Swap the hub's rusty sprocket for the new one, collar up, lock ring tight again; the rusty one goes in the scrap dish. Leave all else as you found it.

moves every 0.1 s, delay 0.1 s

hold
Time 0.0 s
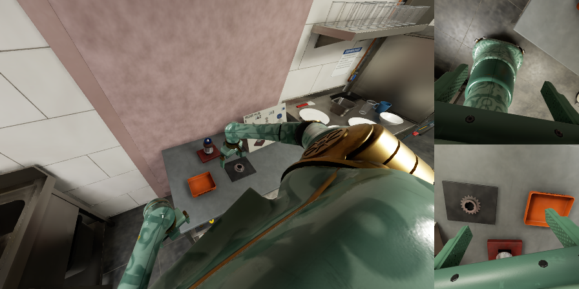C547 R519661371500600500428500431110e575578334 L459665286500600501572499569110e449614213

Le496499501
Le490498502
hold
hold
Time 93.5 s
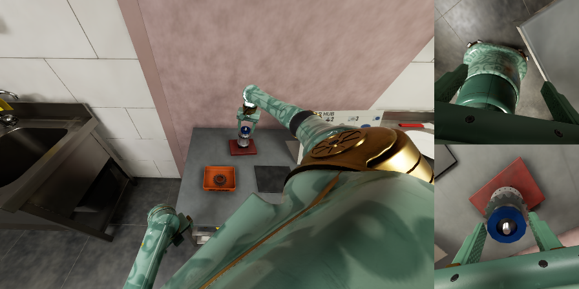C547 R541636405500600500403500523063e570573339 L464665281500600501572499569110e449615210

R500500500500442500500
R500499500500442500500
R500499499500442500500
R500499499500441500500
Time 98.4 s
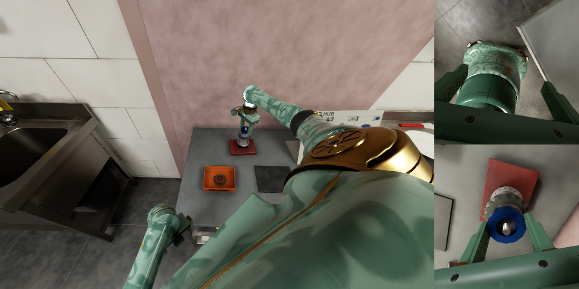C547 R541637405500600501448500585051e571572339 L464665281500600501572499569110e449615210

R500499499500554500500
R500498499500541500500
R500498500500519500500
hold
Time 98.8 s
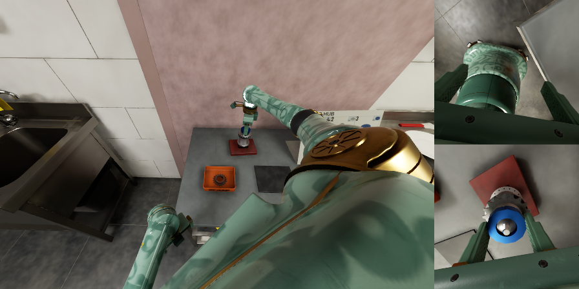C547 R541637405500600500522500598051e571572339 L464665281500600501572499569110e449615209

hold
R499498500500500500512
hold
R500499499
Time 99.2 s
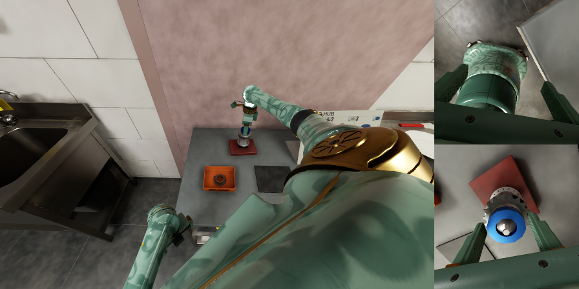C547 R541636405500600500523500597063e571572339 L464665281500600501572499569110e449615210

R501500499499484500500
R501500500499461500500
R500500500500446500500
R499500499500443500500
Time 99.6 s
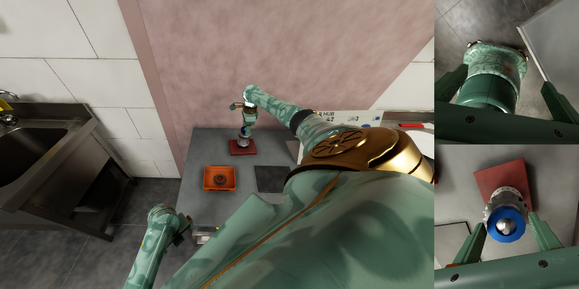C547 R541636405500600500485500599063e570572340 L464665281500600501572499569110e449615210

R500500499500442500500
R500500499500442500500
R500500500500442500500
R500499500500442500500
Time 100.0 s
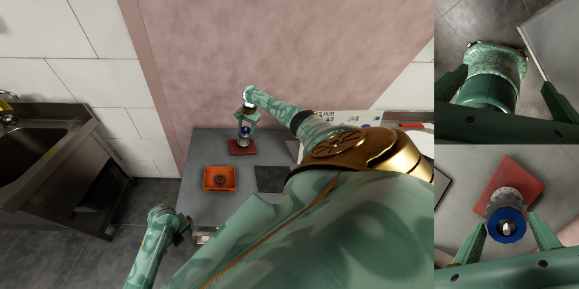C547 R541636405501600500415500553063e570573339 L464665281500600501572499569110e449615210

R500499499499442500500
R500500499499442500500
R500500500500442500500
R500500500500442500500
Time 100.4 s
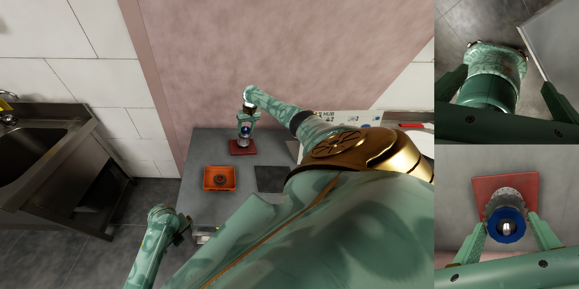C547 R541636405500600500402500479063e570573339 L464665281500600501572499569110e449615210

R500500499500442500500
R500500499500442500500
R500499500500442500500
R500499500500442500500
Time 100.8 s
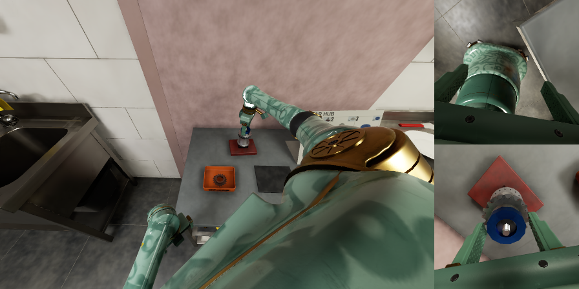C547 R541637405500600500463500407063e570573339 L464665281500600501572499569110e449615210

R500500500500442500500
R500500499500442500500
R500499499500442500500
R500499500500443500500
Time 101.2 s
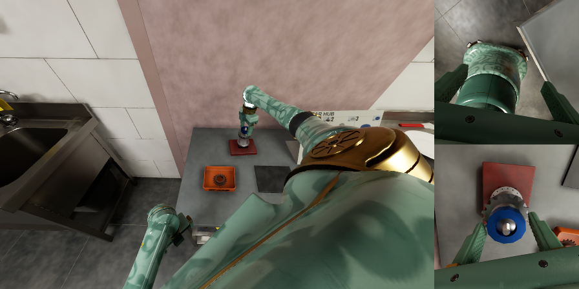C547 R541637405500600500548500412063e570574339 L464665281500600501572499569110e449615210

R500500500500442501500
R500500500500442501500
R500500500500442500500
R500499500500443500500
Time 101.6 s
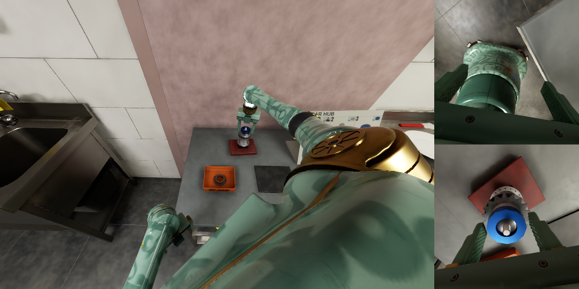C547 R541637405499600499595501470063e570574339 L464665281500600501572499569110e449615210

R500499499500457500500
R500499499500480500500
hold
hold
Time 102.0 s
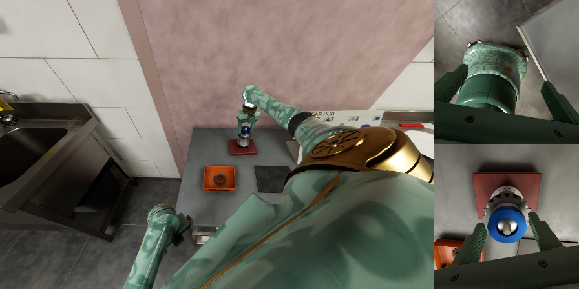C547 R541637405500600499595500530063e569574339 L464665281500600501572499569110e449615210

R500500500500501500460
R500500500500501500460
R500500499500500500460
R500500499500500500490
R500500499500500500490
R500500499500514500490
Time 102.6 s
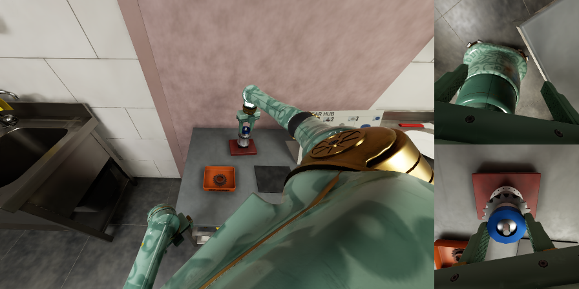C547 R541637405500600499596500529052e569574339 L464665281500600501572499569110e449615210

R500500499501535500500
R500500500501548500500
R500500500500552500500
R500500500500552500500
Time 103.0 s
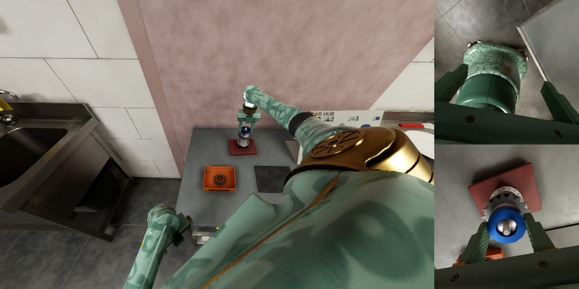C547 R541637405500600500599500486052e570574339 L464665281500600501572499569110e449615210

R500500500500552500500
R500500499500553500500
R500500499500553499500
R500500499500552499500
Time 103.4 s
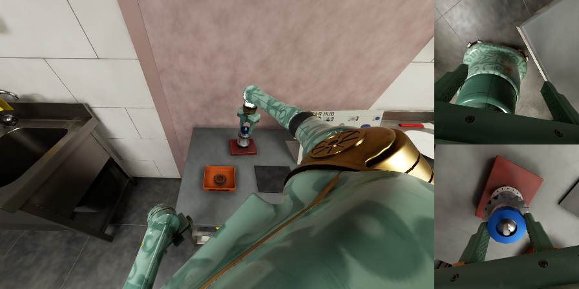C547 R541637405499600500560500420052e570574339 L464665281500600501572499569110e449615210

R500500499500552500500
R500500499500552499500
R500500499500552499500
R500500499500552500500
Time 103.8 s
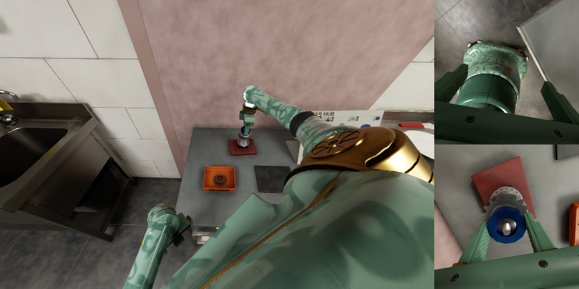C547 R541637405500600501486500401052e570573339 L464665281500600501572499569110e449615210

R500500499500552500500
R500500499500552500500
R500500499500553500500
R500500499500553500500
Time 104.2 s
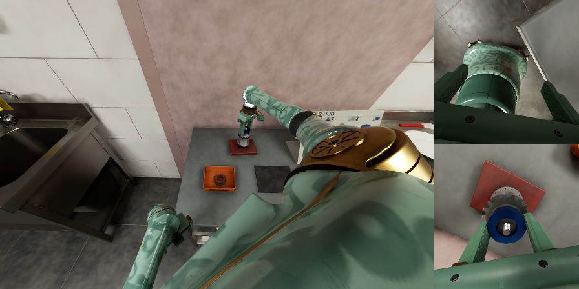C547 R541637405500600501427500432052e570573339 L464665281500600501572499569110e449615210

R500500499500552500500
R500500499500552500500
R500500499500552500500
R500500499500549500500
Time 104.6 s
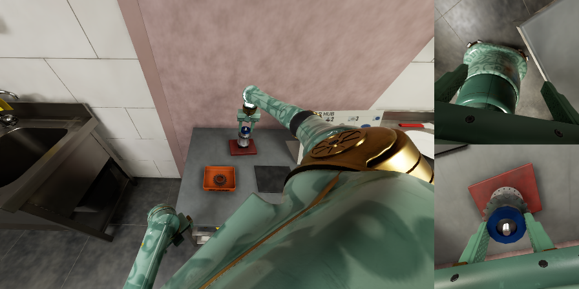C547 R541637405500600500401500514052e570573339 L464665281500600501572499569110e449615210

R500500499500542500500
R500500499500534500500
R500500499500528500500
R500500499500522500500
